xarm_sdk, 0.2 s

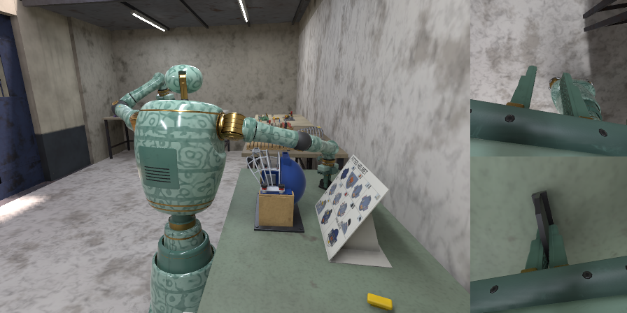R 494 -616 790, 0 0 -100, 76 -65 0, 4. L 466 355 1169, 25 -3 -97, -12 -99 0, 33. Base. Camera -961 -657 1327, 90 36 -26, 37 -93 -2
right.set_servo_cartesian([494.2, -616.0, 790.5, 179.9, -0.1, 49.8])
right.set_gripper_position(32)
left.set_servo_cartesian([466.5, 355.0, 1169.5, 179.8, -14.5, -7.1])
left.set_gripper_position(257)
base.move(0.0, 0.0, 0.0)

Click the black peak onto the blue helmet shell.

right.set_servo_cartesian([496.4, -605.0, 824.2, 179.9, -0.1, 49.7])
right.set_gripper_position(1)
left.set_servo_cartesian([466.1, 355.2, 1169.7, 179.8, -14.5, -7.1])
base.move(0.2, 0.2, 0.0)
